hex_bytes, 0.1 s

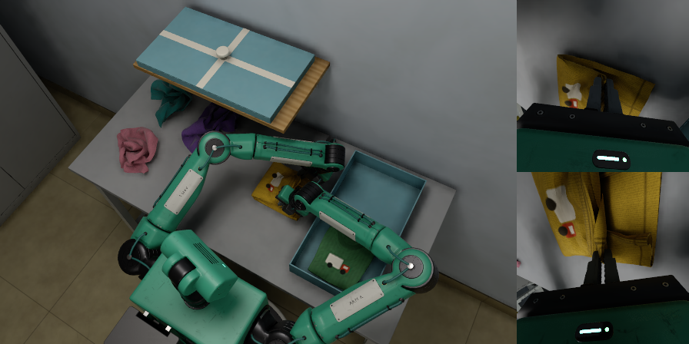R -27 1412 690, -40 86 31, 75 51 -43, 6. L 44 1411 805, -45 86 22, 73 50 -46, 6. Base. Camera 1452, -7 86 50, 100 8 0

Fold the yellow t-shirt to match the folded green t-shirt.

7FE7F6807800800800F207FF7F5807800800800F57800800800
